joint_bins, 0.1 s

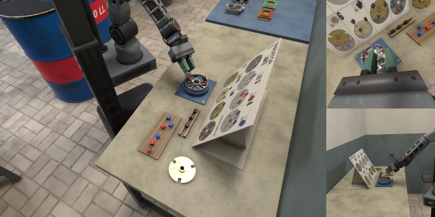R joints 66 0 137 66 -24 128, 171 -426 122, -4 -84 -54, -100 2 5, 23. Torso joints 346. Base. Camera -248 -947 706, 28 54 -79, 85 -53 -5

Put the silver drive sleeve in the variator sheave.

123 128 130 120 121 139 2 128 128 128 128
